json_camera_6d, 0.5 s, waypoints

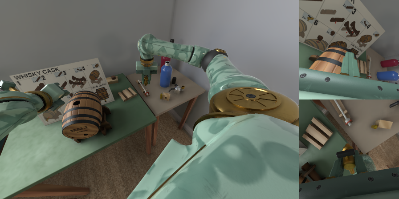R -21 -108 605, -5 66 75, 100 -1 8, 25. L -372 -28 440, -17 -25 95, 75 -66 -4, 0. Base. Head -48 47. Camera 1311, 0 -69 -73
{"right": {"position": [-0.021, -0.108, 0.605], "rotation": [-0.065, -0.755, 0.652, 0.996, -0.015, 0.082], "gripper": 0.025}, "left": {"position": [-0.372, -0.028, 0.440], "rotation": [-0.636, -0.710, -0.301, 0.753, -0.657, -0.041], "gripper": 0.000}, "base": [0.000, 0.000, 0.000], "head": [-0.844, 0.815]}

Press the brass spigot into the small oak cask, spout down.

{"right": {"position": [-0.091, 0.030, 0.557], "rotation": [-0.079, -0.973, 0.218, 0.979, -0.034, 0.202], "gripper": 0.015}, "left": {"position": [-0.361, -0.068, 0.480], "rotation": [-0.310, -0.946, -0.089, 0.930, -0.322, 0.178], "gripper": 0.000}, "base": [0.000, 0.000, 0.000], "head": [-0.844, 0.815]}
